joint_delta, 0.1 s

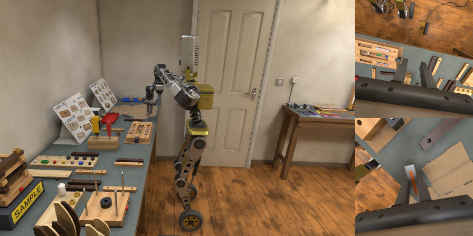R joints 91 67 -108 119 -98 75 -11, 366 -280 81, 0 0 -100, 90 -44 0, 19. L joints 126 73 -86 130 124 -111 -118, 268 270 341, 1 0 -100, 3 100 0, 29. Torso joints 465. Base. Camera 241 1611 742, -7 -93 -35, -100 5 5

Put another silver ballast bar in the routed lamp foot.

R527451531494541541499491 L499501500500499500499500
